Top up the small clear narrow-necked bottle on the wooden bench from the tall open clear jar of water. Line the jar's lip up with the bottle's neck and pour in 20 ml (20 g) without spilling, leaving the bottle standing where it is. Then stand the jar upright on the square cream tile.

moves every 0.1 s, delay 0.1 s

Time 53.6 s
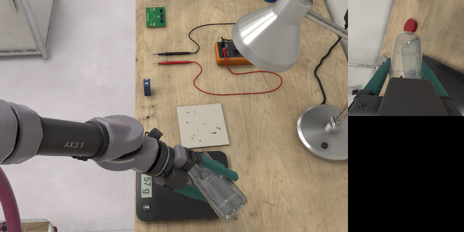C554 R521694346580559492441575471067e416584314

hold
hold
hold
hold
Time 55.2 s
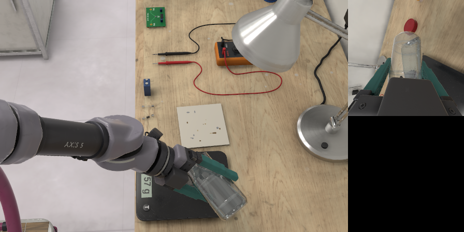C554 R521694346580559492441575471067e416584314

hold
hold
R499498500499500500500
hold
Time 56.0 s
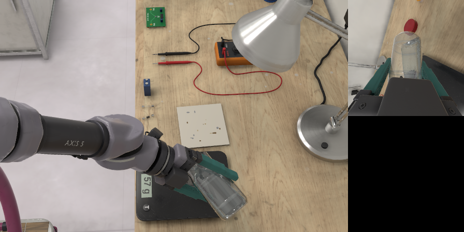C554 R521694346580560492441575470067e416584315

hold
hold
hold
hold
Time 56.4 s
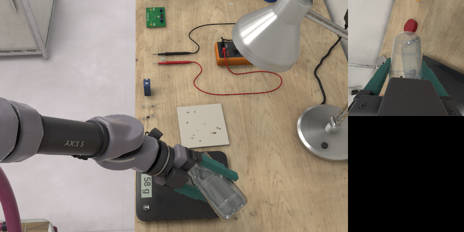C554 R521694346580560492441575470067e416584314

hold
hold
hold
hold
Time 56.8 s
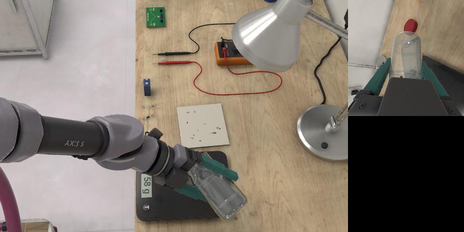C554 R521694346580560492441575470067e416584314

hold
hold
hold
hold
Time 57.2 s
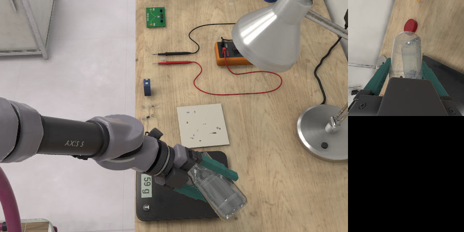C554 R521694346580560492441575470067e416584314

hold
hold
hold
hold
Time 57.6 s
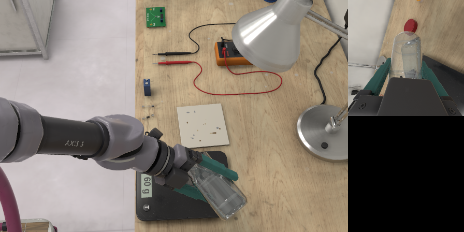C554 R521694346580560492441575470067e416584314

hold
hold
hold
hold
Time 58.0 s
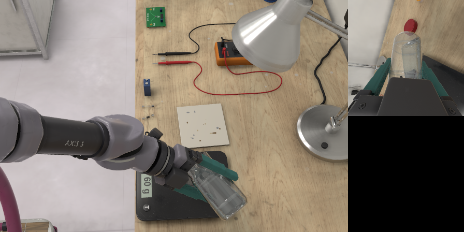C554 R521694346580560492441575470067e416584314

R499500499503500502500e500498502
R499501499505500504500e499496504
R499502500507500506500e499493506
R499502500509500507500e499492509
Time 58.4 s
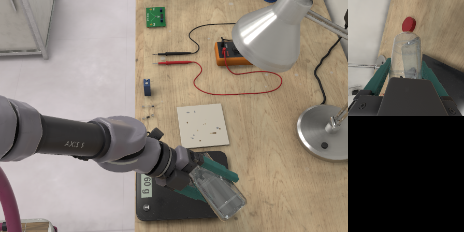C554 R521695346577563495438574474067e416583315

R500501499511501508500e499490512
R501500498512503509500
R503498500512506509500
R505496502511510509500
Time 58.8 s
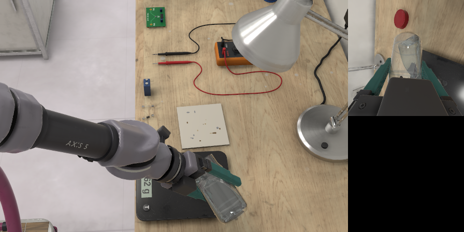C554 R522696346569572504428569488067e415579319

R506496504512511508500
R507495506512512507500
R506494507512512506500
R506492511513511506500e511494561
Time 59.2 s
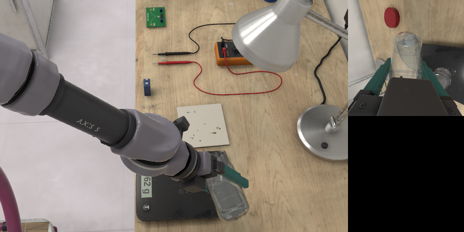C554 R525695348561579507421560513067e419574336

R504493511513511506500e509499551
R504493514513511505500e507502536
R503494514514511504500
R502495517514511504500
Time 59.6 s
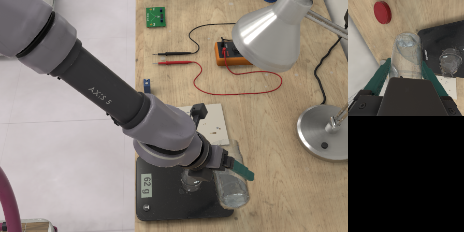C554 R527692354556582513421548537067e422573356

R501495520515511504500
R500495523515510503500
R499494524516509502500
R499494528516509502500
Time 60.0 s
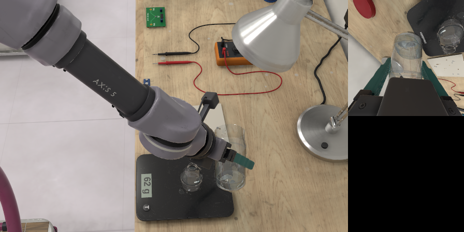C554 R528691363554581523426533558067e423573360

R497496531516508501500
R496497536517508501500
R494498540517508500500
R491501546517506500500
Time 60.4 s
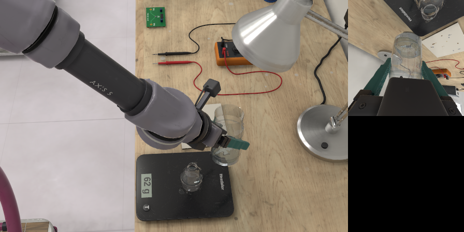C554 R527690378556575535434515574067e422573357

R488505547514504500500
R486509546511503500500
R485515540
R487518530502500499500
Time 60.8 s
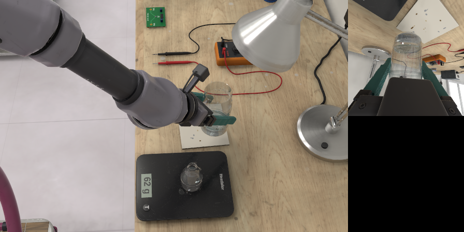C554 R522693398559567545439500579067e424575356

R489519521e509510517
R490519512
R492517506
R495512502
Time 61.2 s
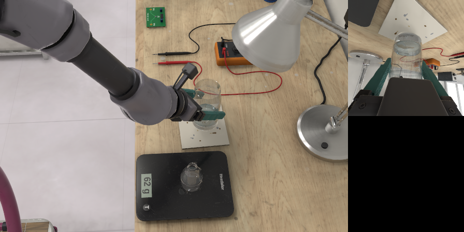C554 R518702406559567546438500579067e427578363

R497507500
R498504500
R499503499
hold
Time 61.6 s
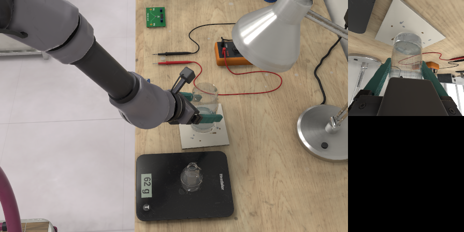C554 R517706407559567546439500579067e429581366

R499500499
hold
hold
hold
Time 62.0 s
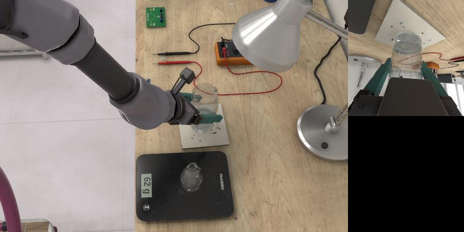C554 R517706407559566546439500579067e429581366

hold
hold
hold
hold
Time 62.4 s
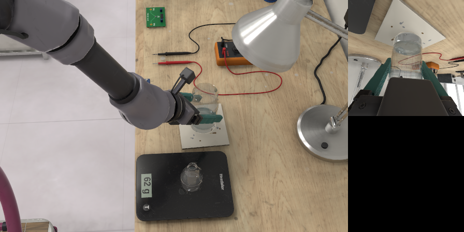C554 R517706407559567546439500579067e429581366

hold
R499501499500501500513
hold
R499501499500500500500
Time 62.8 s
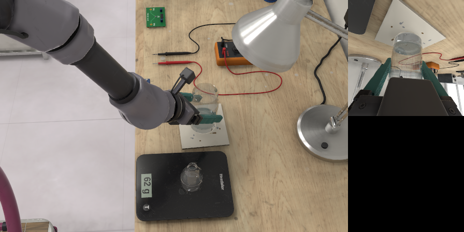C554 R517706407559566545439500579067e429581366

hold
R500499499
hold
R498497499
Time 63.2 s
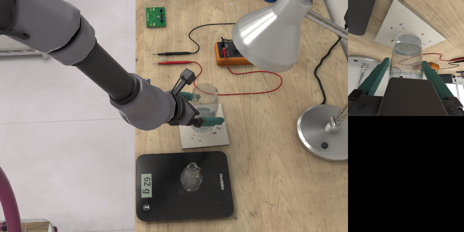C554 R517707407559567546439500579080e429582366

R494492495
R488484491
R482476486
R479469484e478473485
